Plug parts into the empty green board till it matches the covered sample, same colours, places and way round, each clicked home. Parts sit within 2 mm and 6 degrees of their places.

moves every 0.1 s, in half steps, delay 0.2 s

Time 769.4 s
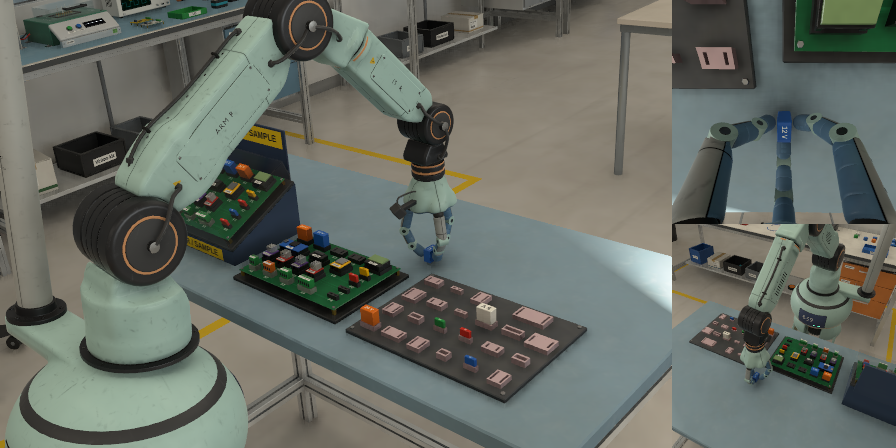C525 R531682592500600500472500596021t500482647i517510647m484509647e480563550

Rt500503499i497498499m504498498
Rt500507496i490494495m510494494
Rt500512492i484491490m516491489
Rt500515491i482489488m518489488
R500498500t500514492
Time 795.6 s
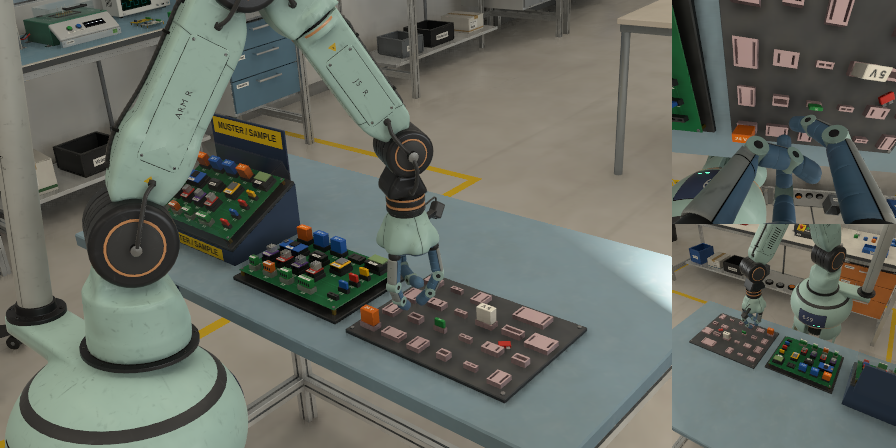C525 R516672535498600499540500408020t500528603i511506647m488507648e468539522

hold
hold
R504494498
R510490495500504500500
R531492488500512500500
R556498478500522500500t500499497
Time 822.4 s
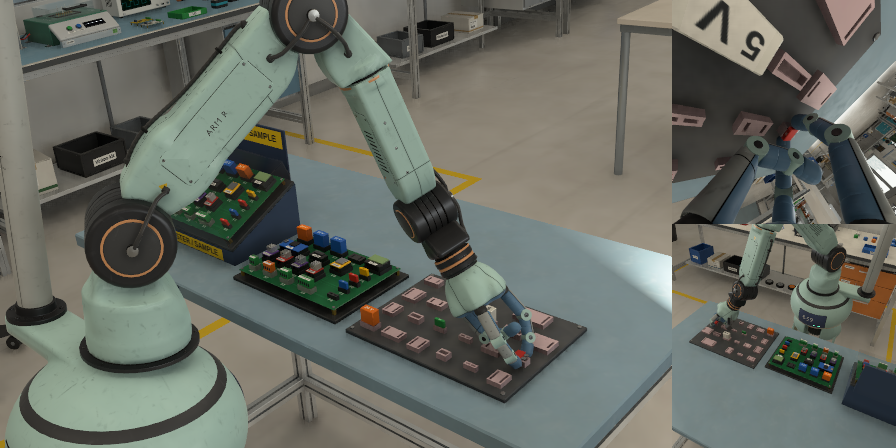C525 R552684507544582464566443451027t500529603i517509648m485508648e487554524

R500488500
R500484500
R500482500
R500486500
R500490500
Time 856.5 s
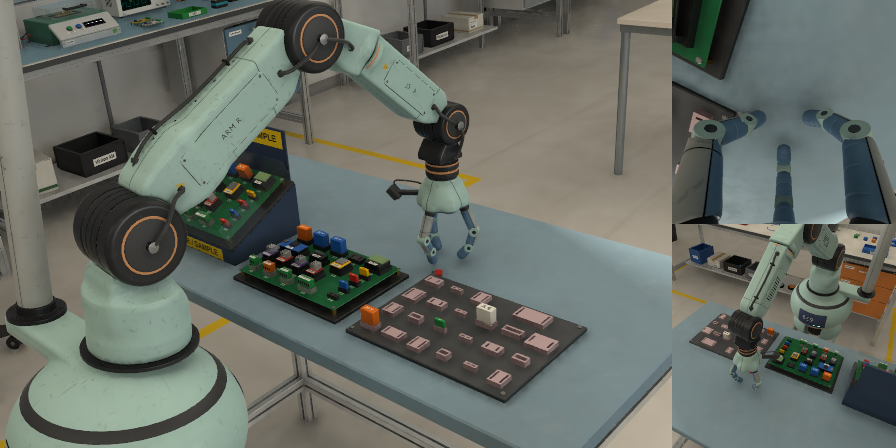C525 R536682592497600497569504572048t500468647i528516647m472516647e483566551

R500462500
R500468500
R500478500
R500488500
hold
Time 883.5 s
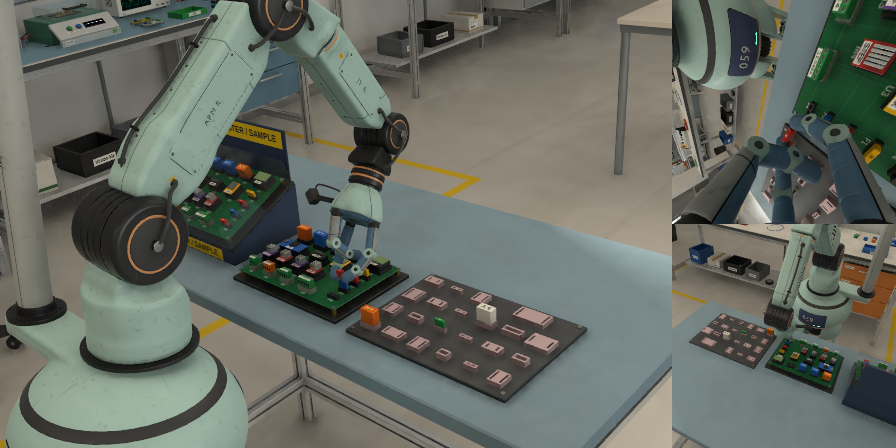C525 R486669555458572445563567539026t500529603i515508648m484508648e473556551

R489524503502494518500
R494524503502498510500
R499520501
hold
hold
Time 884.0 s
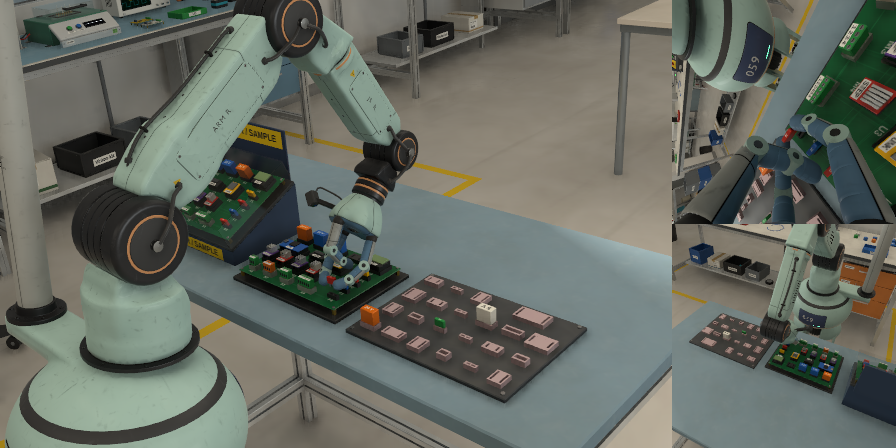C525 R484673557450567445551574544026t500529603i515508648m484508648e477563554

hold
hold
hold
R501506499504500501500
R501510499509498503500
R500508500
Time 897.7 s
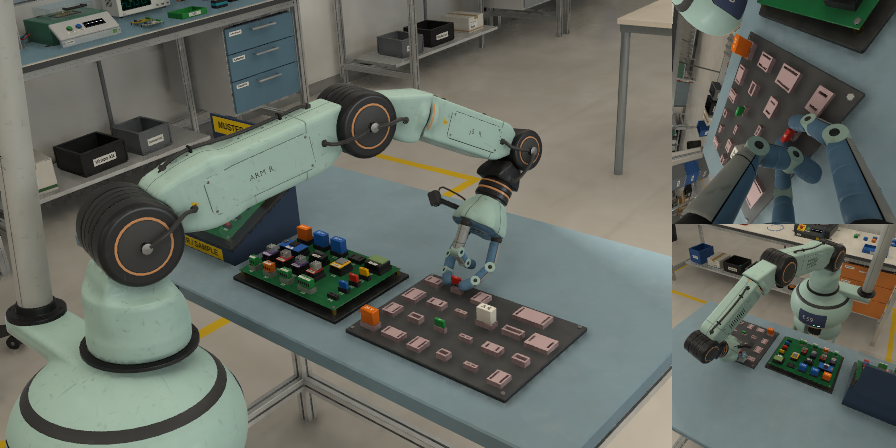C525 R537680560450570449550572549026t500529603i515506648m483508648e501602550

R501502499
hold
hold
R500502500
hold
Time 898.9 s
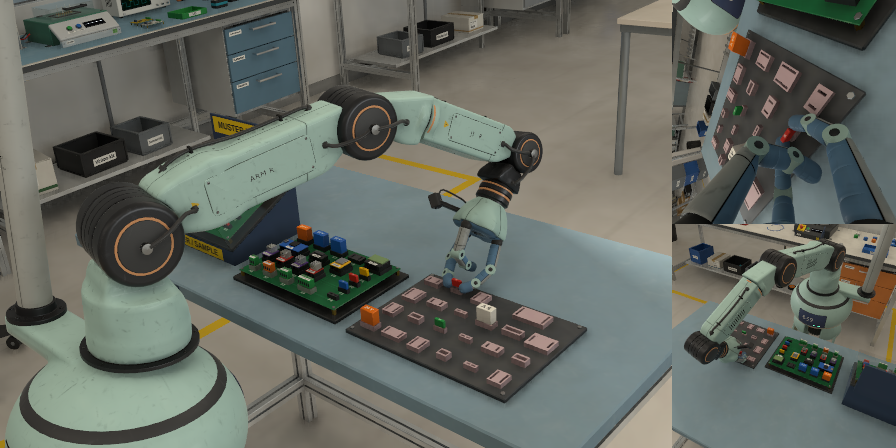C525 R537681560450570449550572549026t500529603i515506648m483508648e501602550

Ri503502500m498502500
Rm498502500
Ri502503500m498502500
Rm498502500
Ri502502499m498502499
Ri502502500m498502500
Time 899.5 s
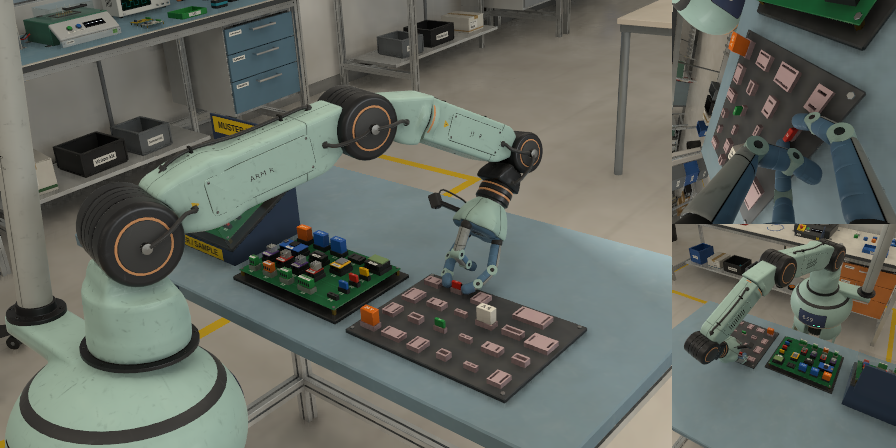C525 R537681560450570449550572549033t500528602i519510647m479511647e501602550

Ri502502499m498502499
Ri502502499
Ri503502500
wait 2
R500496500
R499492501i502501500
R499484501
R500476500i501500500
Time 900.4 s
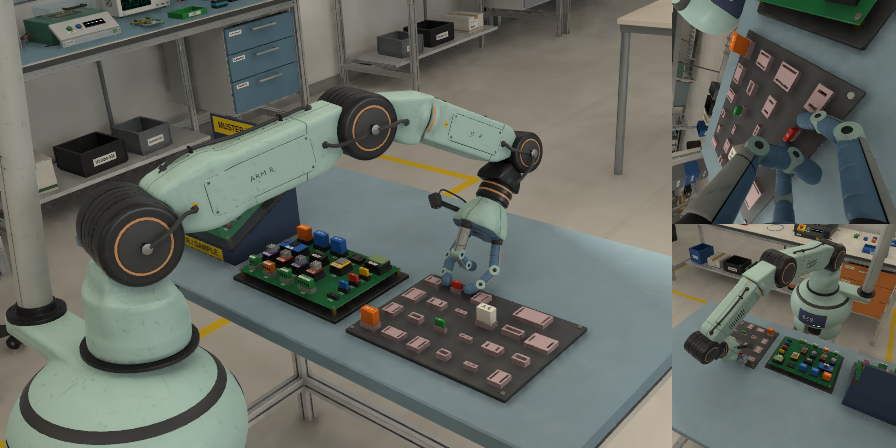C525 R537680560450570449550572549038t500529602i523513647m477513646e501601550

R500468500i499500500
R500466500i499500500
R500472500
R500478500
hold
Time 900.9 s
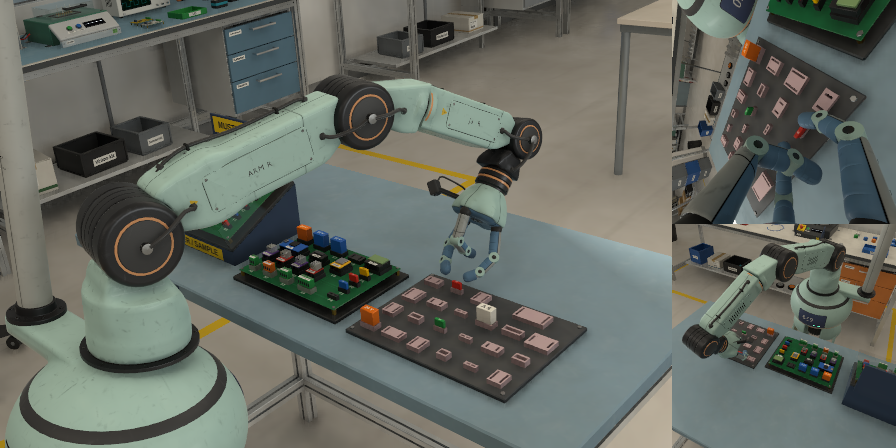C525 R537673560450570449550572549038t500529602i523514647m477513646e500596550

R500498500
hold
hold
R500492500
R500486500
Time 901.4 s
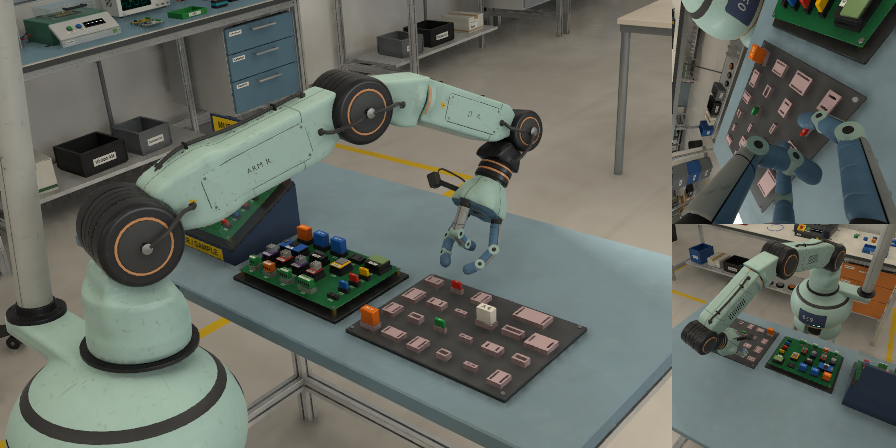C525 R537671560450570449550572549038t500529602i523514647m477513646e499596550

R500486500503500497500
R500490500507500493500
R500494497515500487500
R500496497522500479500
R500496497529500472500
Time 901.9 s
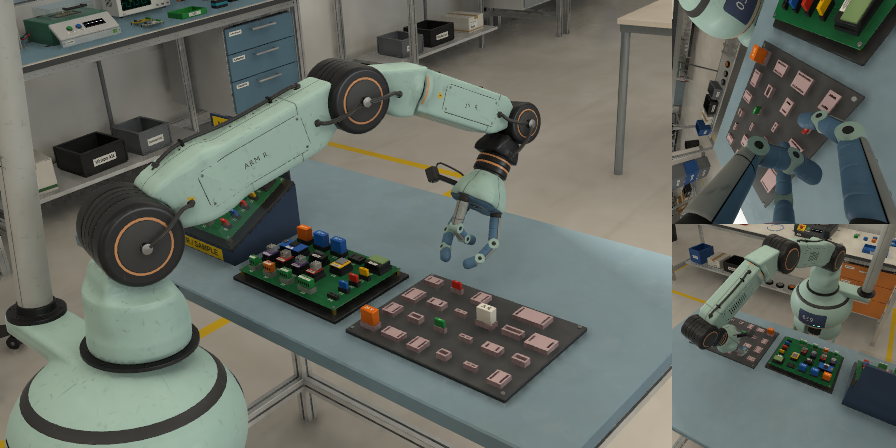C525 R537668560454575453554566553038t500529602i523514647m477513646e498587548

R499496499533500468500
R499496499533500468500
R500496497533500468500
R500496497534500466500
R500496497532502469500
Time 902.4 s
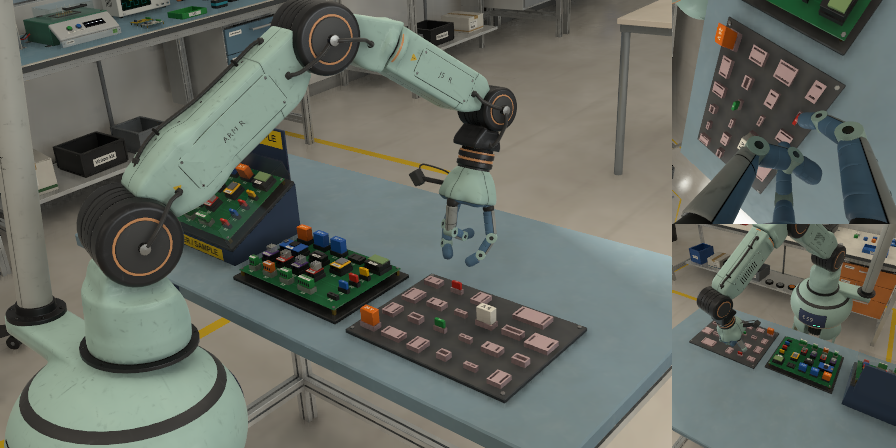C525 R538668560478595478568531567038t500528602i523514647m477513646e487561539

R500498497526502475500
R500502497519500480500
R500508500512500487500
R500510500
R500508500
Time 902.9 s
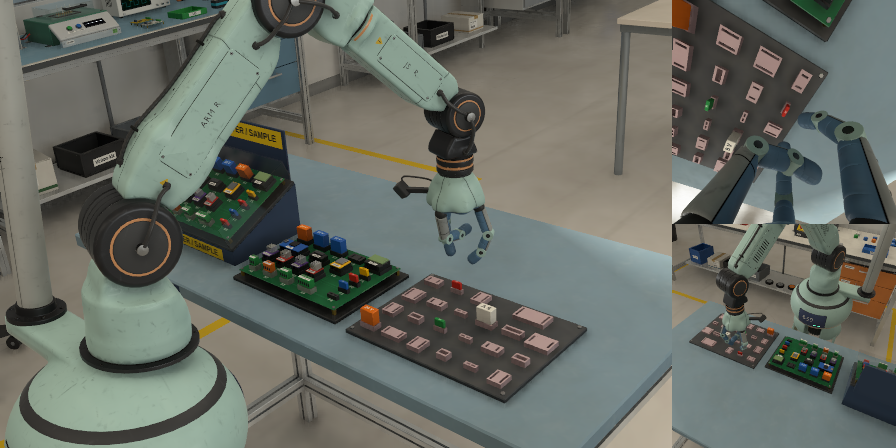C525 R538669560499600499572502570038t500529602i523514647m477513646e479550532

hold
hold
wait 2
Rt500497506i502501501m498502501
Rt500481528i514508504m486508504
Rt500445547i531518504m469518504
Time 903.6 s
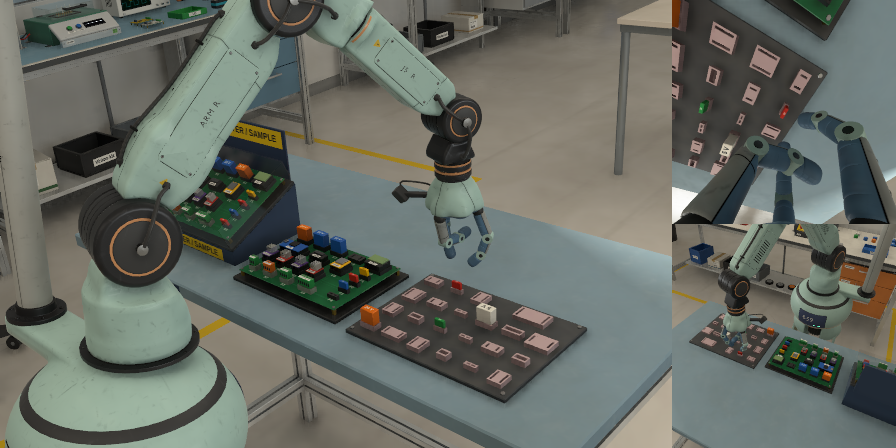C525 R538670560499600499572501570038t500528602i523514647m477513646e479550532

Rt500408538i540523500m460523500
Rt500419516i534519496m466520496
Rt500449497i520511495
Rt500476494
hold
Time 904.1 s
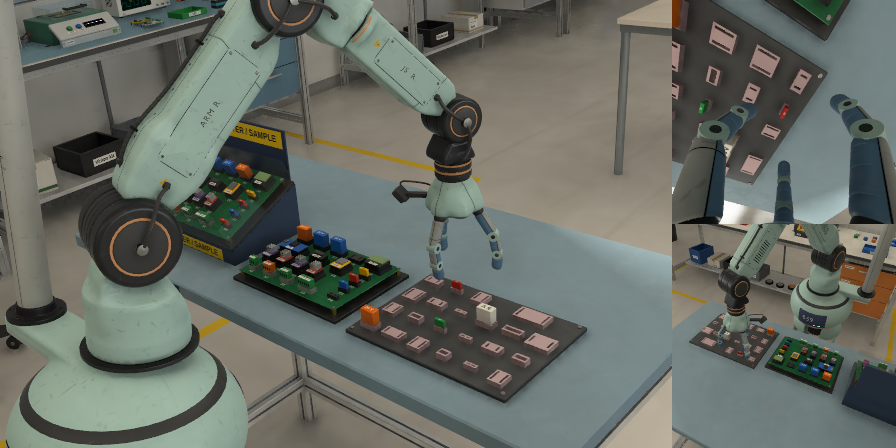C525 R538670560499600499572501570130t500434651i566538649m434538649e479550532

hold
Rt500512500i490494500m510494500
Rt500513500
Rt500511499i491495499m508495499
Rt500506499i492495499m508495499
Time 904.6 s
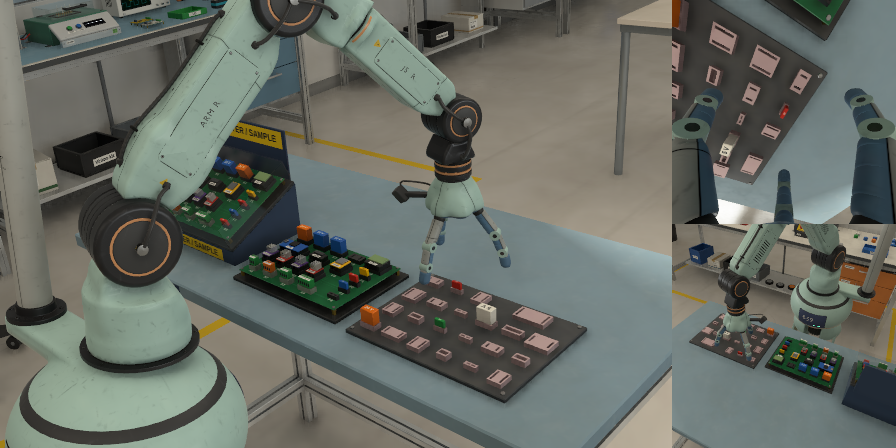C525 R538670560499600499572501570133t500426648i564537648m435538648e479550532

Rt500505500i491495500m509495500
Rt500505500i490494500m510494500
Rt500506500i490494500m510494500
Rt500507500i490494500m510495500
Rt500508500i490494500m510494500
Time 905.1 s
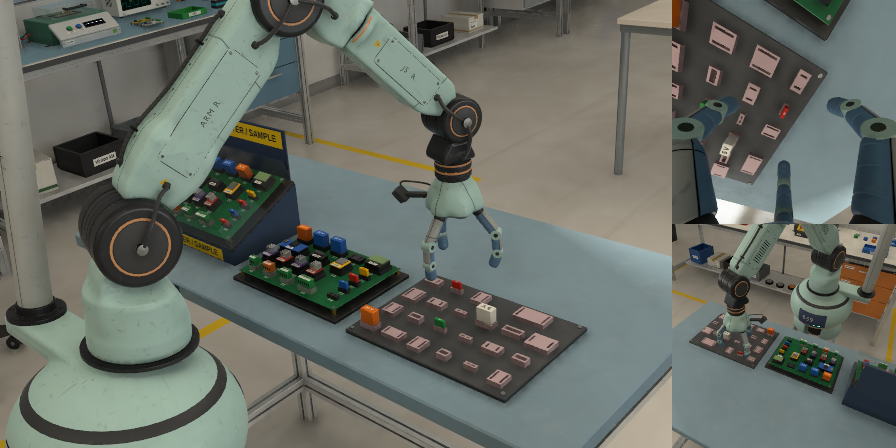C525 R538670560499600499572501570103t500437647i550529647m449529647e479550532

Rt500508500i490494500m510494500
Rt500508500i490494500m510494500
Rt500508500i489494500m510494500
Rt500511500i489494500m511494500
Rt500512500i489494500m511494500
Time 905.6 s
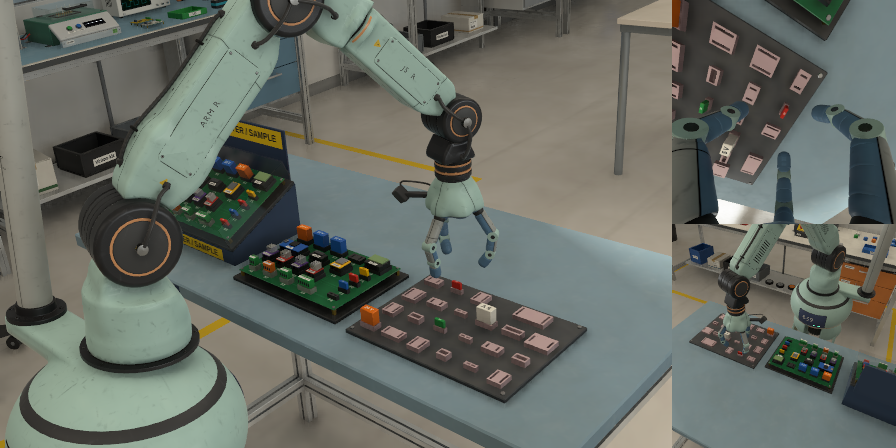C525 R538670560499600499572501570072t500450647i535520647m464521647e479550532

Rt500512500i489494500m511494500
Rt500512500i489494500m511493500
Rt500513500i495497500m505497500
Rt500513500i495497500m505497500
Rt500507500i498499499m503499499
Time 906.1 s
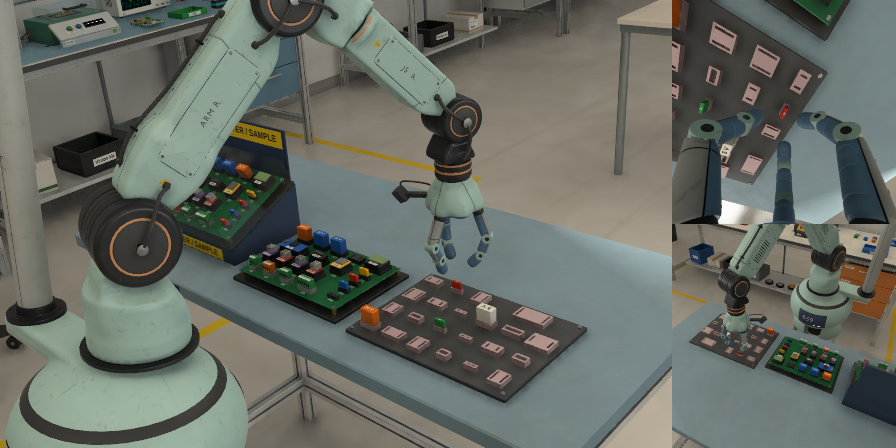C525 R538670560499600499572501570035t500468647i519511647m480511647e479550532

Rt500503498i493496497m508495497
Rt500504500i499499500m501499500
Rt500503499i497498499m503498499
Rt500506498i494497497m505497497
Rt500501501i502501501m498501501
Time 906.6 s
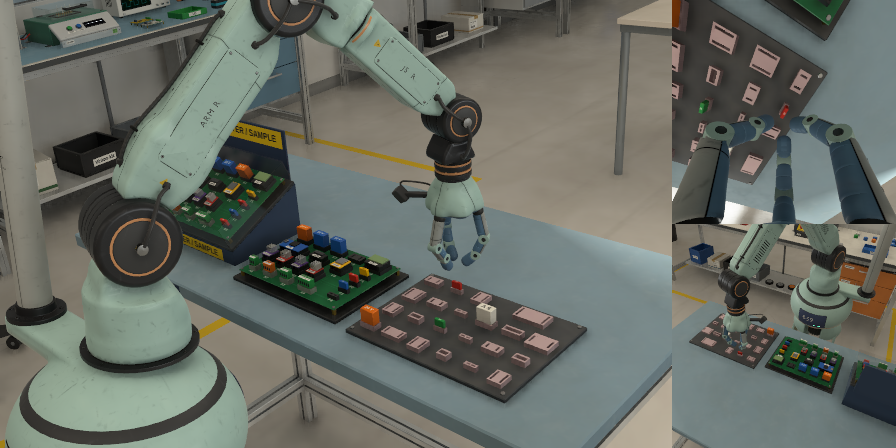C525 R538670560499600499572501570019t500480646i514508646m486508646e479550532

hold
Rt500499501
hold
R500502500
R500502500501498499500
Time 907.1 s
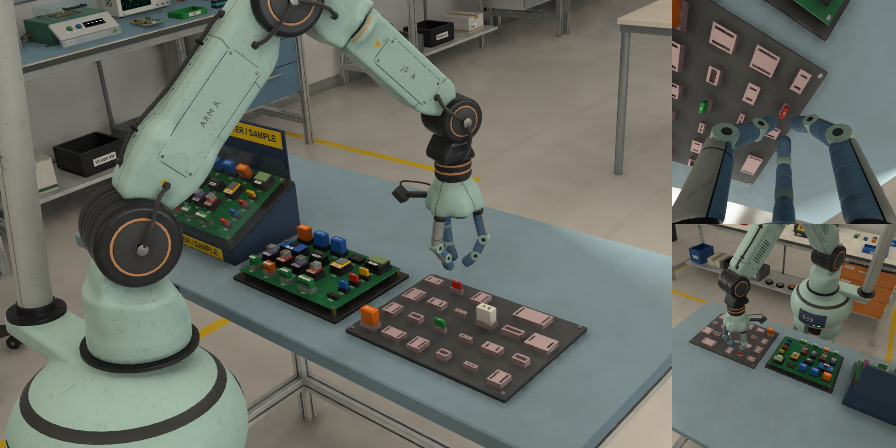C525 R538670560499600499572501570020t500482646i516509647m484509647e479550532

hold
R500500500500500500500
hold
hold
hold
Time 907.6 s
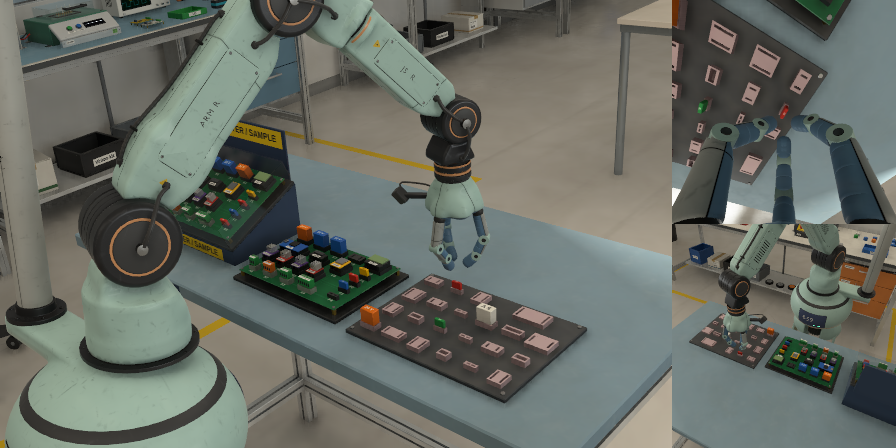C525 R538670560500600500571501570020t500482646i516509647m484509647e479550532

hold
R500502500
hold
R501500501500498500500
R501500501
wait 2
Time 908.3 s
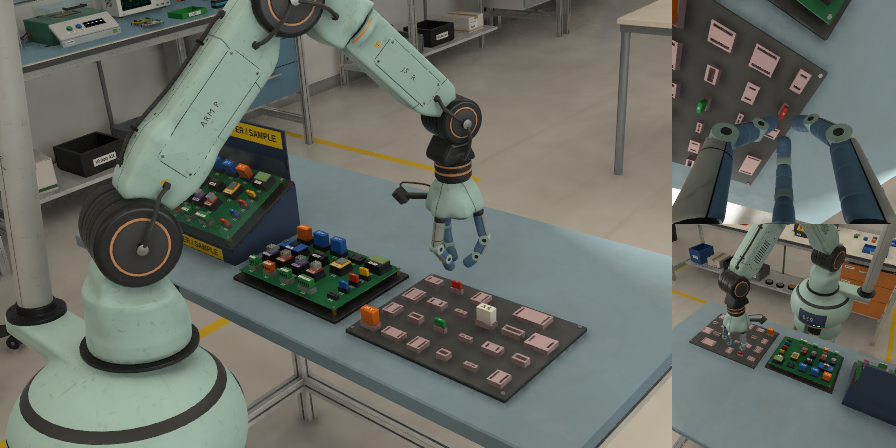C525 R538670560500600500571501571020t500482646i516509647m484509647e479550533

hold
R500502500
hold
R500500500500498500500
R500500500
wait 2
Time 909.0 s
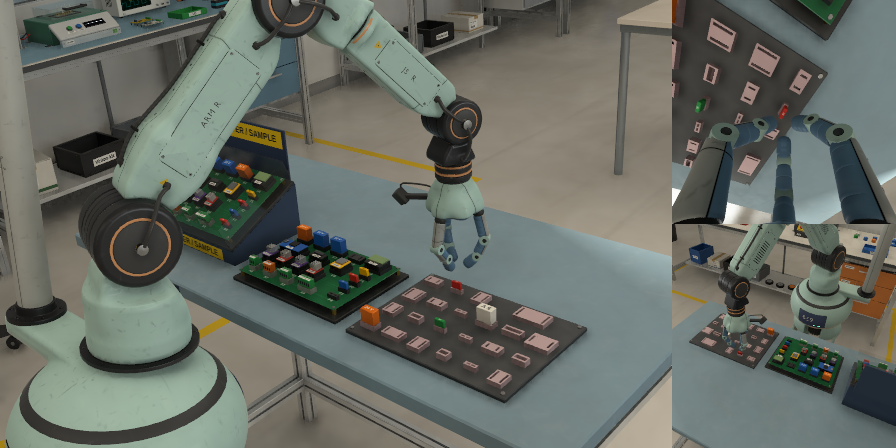C525 R538671560500600500570500571020t500482646i516509647m484509647e479550533

hold
R501502501
hold
R500500500500498500500
R500500500
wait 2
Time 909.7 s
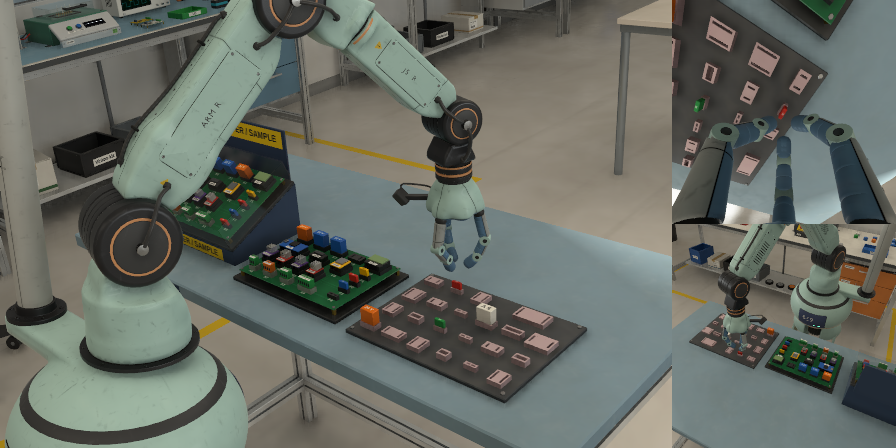C525 R538671560500600500570500572020t500482646i516509647m484509647e479550533

hold
R500502500
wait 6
R500502500
R500508500
R500518500
R500528500
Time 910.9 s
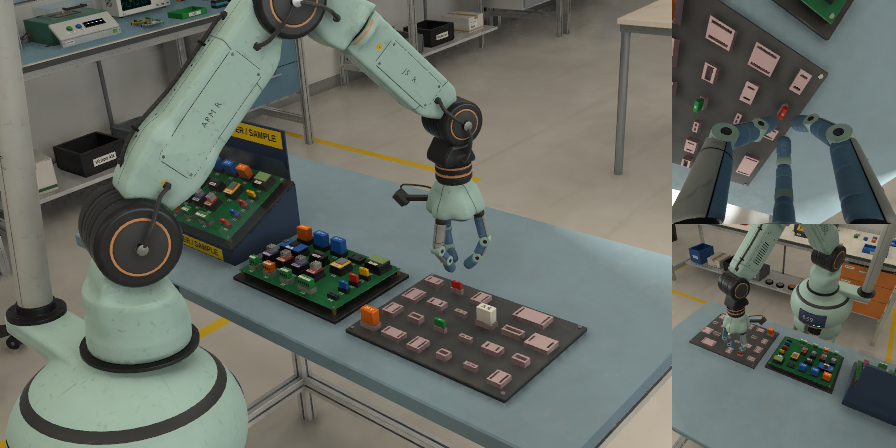C525 R538672560500600500570500572020t500482646i516509647m484509647e480551533

R501540501
R500538500
R500526500501498499500
R500514500
R500506500500500500500
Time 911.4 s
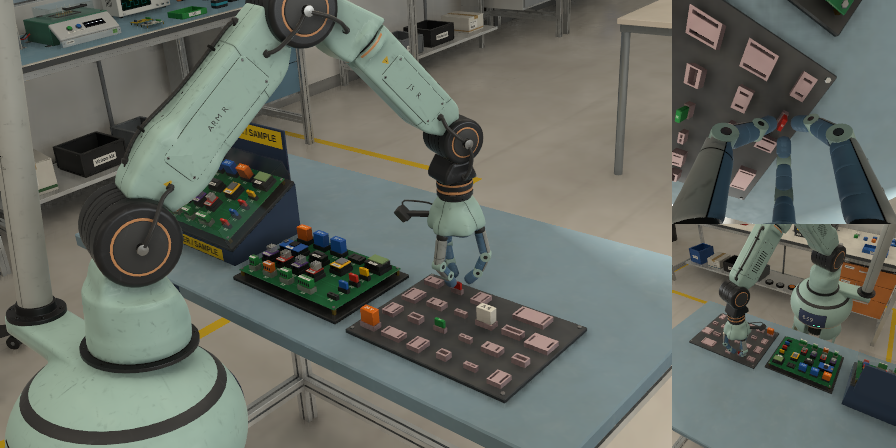C525 R538680560500600500569501572020t500482646i516509647m484509647e483555535

hold
hold
Rt500504501i495497500m505497500
hold
Rt500505500i495497500m505497500
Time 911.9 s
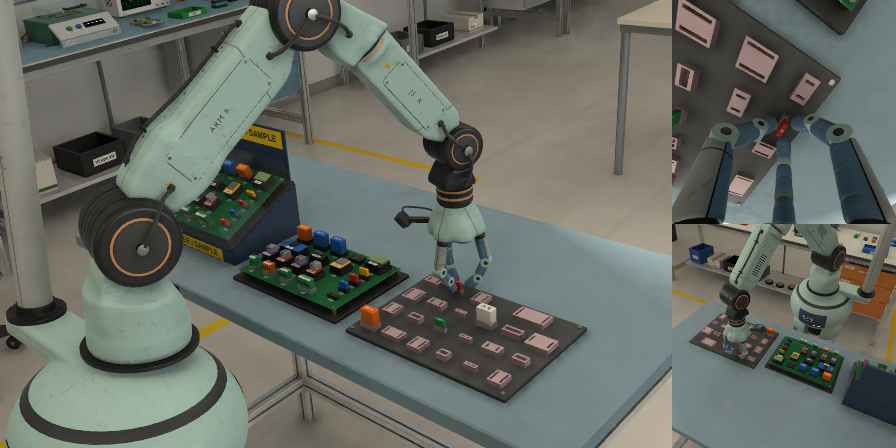C525 R538681560500600500569500572019t500483647i515509647m485509647e484556535

Rt500506499i495497499m506497499
Rt500506499i495497499m506497499
Rt500502499i498499499m502498499
Rt500509495i489493493m511492492
Rt500517490i480487485m521487484
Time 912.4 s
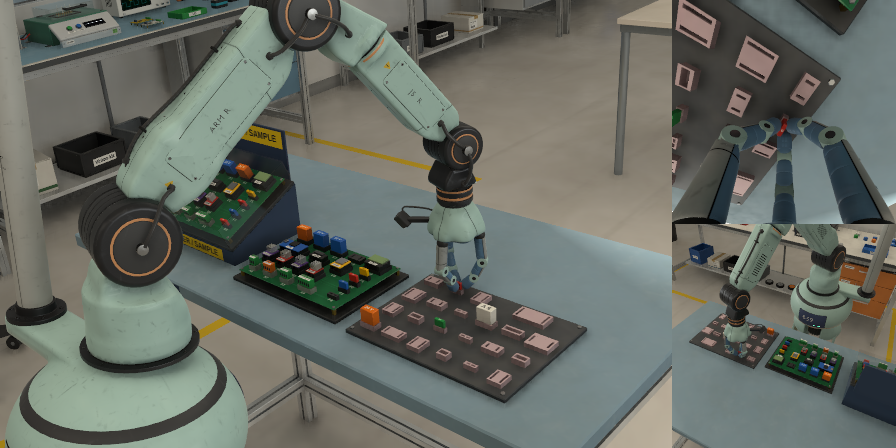C525 R538681560500600500569500572007t500488647i509506647m490506648e484556535

Rt500523485i476484480m525484479
Ri479485483m521485483
Rt500516491i483489488m517489488
R500492500t500515492i485490489m516490489
R500482500
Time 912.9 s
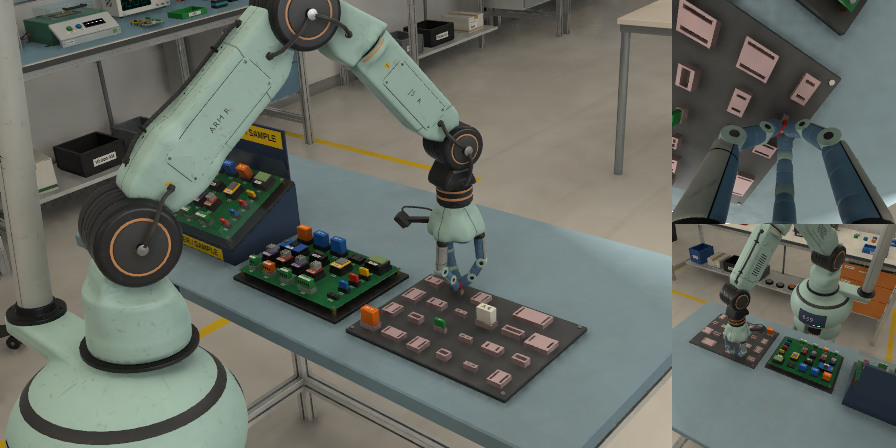C525 R538681560500600500569500572001t500489646i505505645m495505645e484556535

R494468500
R487460499
R463462498
R438472496499500501500
R408484496
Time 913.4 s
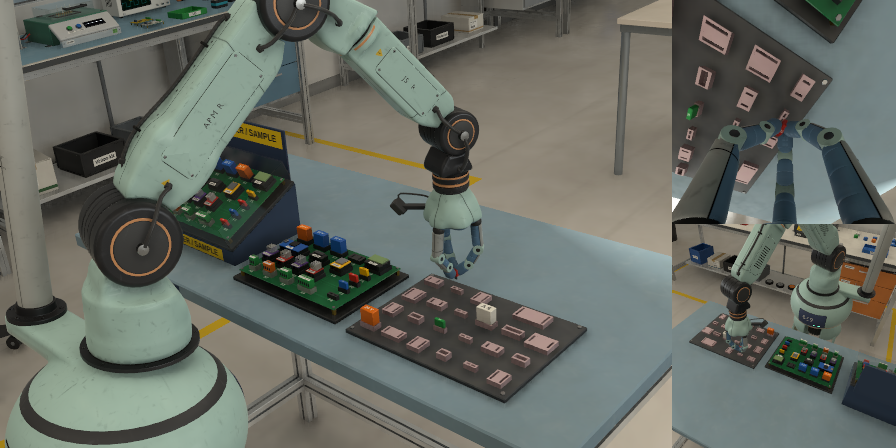C525 R534673560500600500569500572001t500489646i506505645m495505645e478549533

R387494495497500503500t500517490i483489487m517488487
R377498494
R374500494499500504500t500519489i481487485m519487485
R380500494499500504500t500516491i483489487m517489487
R392502495t500518489i481487485m519487485
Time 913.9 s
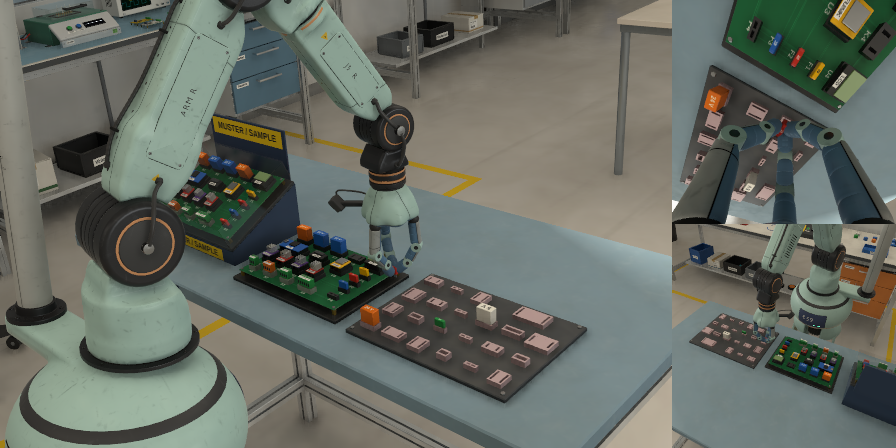C525 R504671558499600498569502572001t500489646i505505645m495505645e462538531

R421506497499500504500t500521487i478486482m522486482
R448512497t500519489i480487484m520487484
R473518499t500517490i482488486m518488486
R492518500t500515492i484489489m516489489
hold
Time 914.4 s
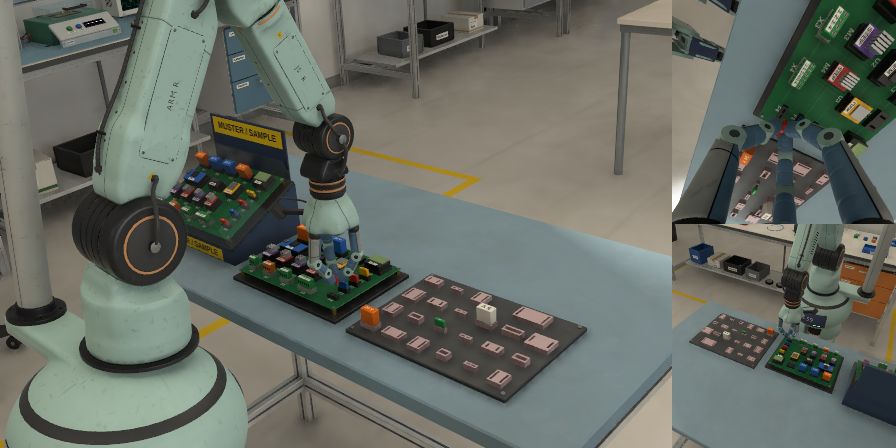C525 R485673557497600497569504572001t500489646i505505645m495505645e455535531

hold
R500500500i484489488m516489488
hold
hold
R500504500499500499500
R499506501
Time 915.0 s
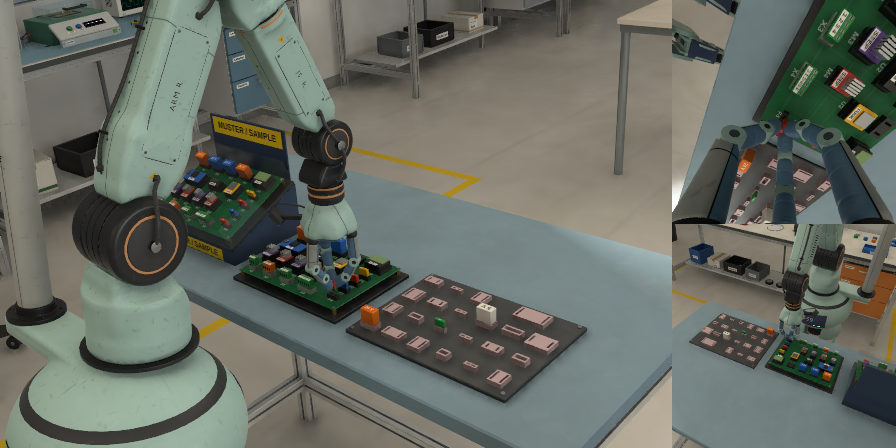C525 R485674557497600497569504572001t500489646i506505645m495505645e456535531

R499510501
R500514500
hold
Rt500517491i483489487m517489487
Rt500519489i481487485m519487485
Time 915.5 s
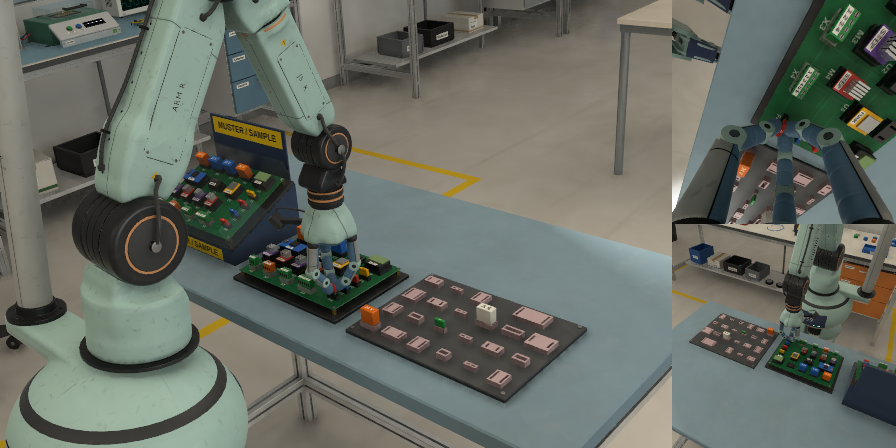C525 R485677557497600497569504572001t500489646i505505645m495505645e457537533

Rt500521487i478486482m522486482
Rt500522487i477485481m523485481
hold
Rt500521487
hold
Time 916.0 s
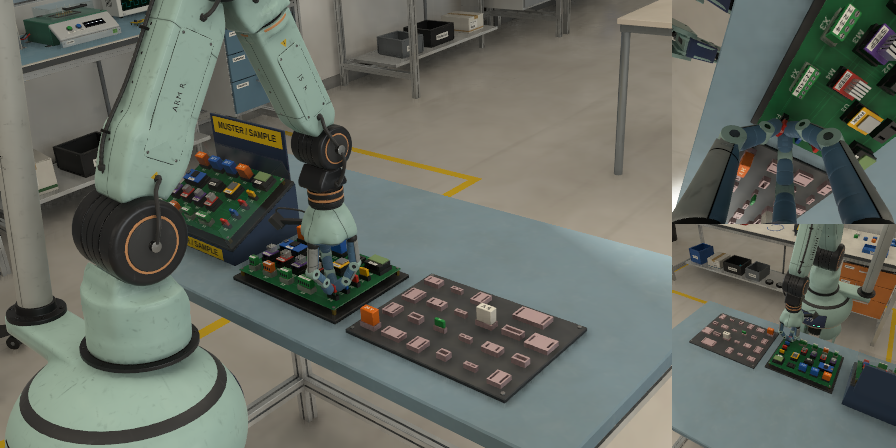C525 R485677557498600497569504572001t500489646i505505645m495505645e457537533

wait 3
R501502499
hold
hold
R500504500
R500506500
R500508500
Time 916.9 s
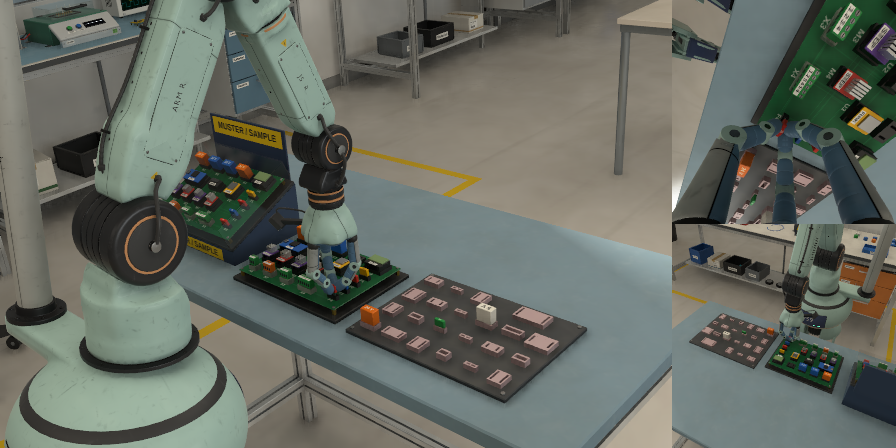C525 R485677557497600497569504572001t500489646i505505645m495505645e457537533

R500508500
R500508500
R500508500
R500508500
hold
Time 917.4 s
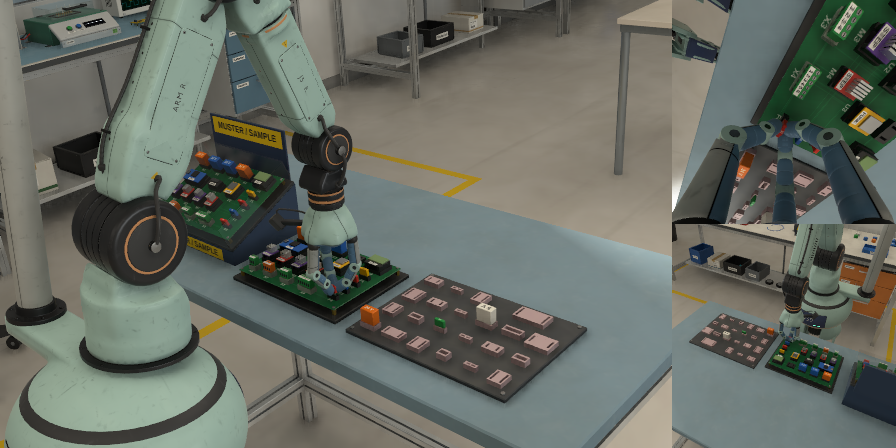C525 R485677557498600497569504572000t500489646i505505645m495505645e457537533

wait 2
R500504500
R500500500
R500496500
R500492500
Rt500519489i480487484m520486484
Rt500518490i481487485m519487485
Rt500515491i485489488m516489488
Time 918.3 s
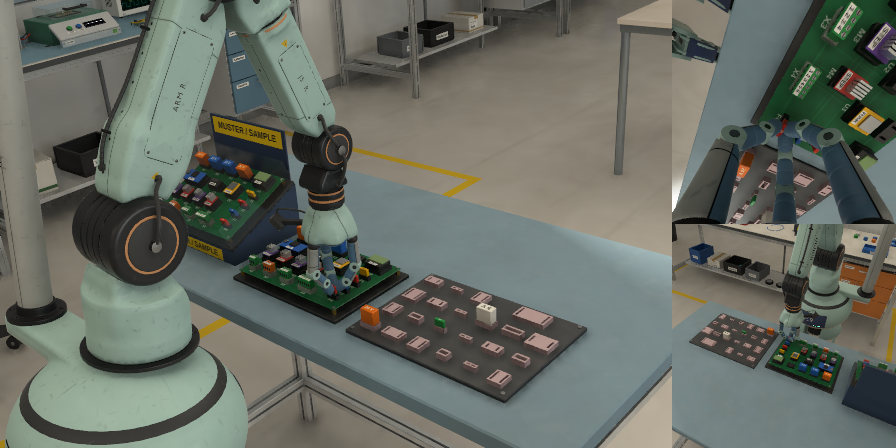C525 R485676557497600497569504572001t500489646i505505645m495505645e456536533

hold
Rt500515491
hold
hold
R500502500
R499504501
